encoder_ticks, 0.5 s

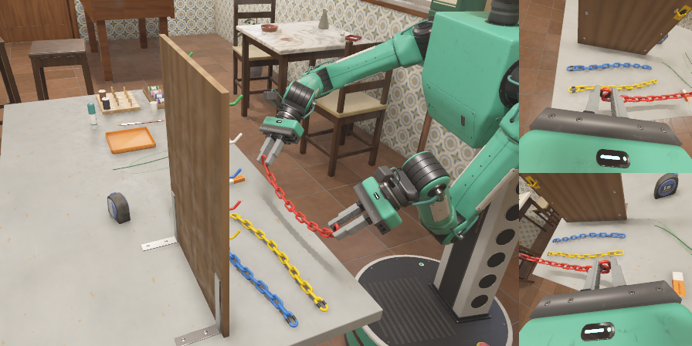R joints 57 29 -65 104 -137 54 38, 660 13 149, 56 56 -61, 59 -79 -19, 20. L joints 16 -10 24 129 10 -94 164, 572 326 147, 78 -8 -62, 3 -99 17, 20. Torso joints 634. Base. Camera 900 1014 713, -19 -84 -51, -98 20 4
2691,2375,1310,3232,489,2667,2486,20,2225,1929,2317,3517,2163,976,3911,20,634,0,0,2048

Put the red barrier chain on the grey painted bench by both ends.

2656,2377,1257,3166,506,2570,2395,0,2144,1925,2327,3453,2206,1090,3849,0,634,0,0,2048
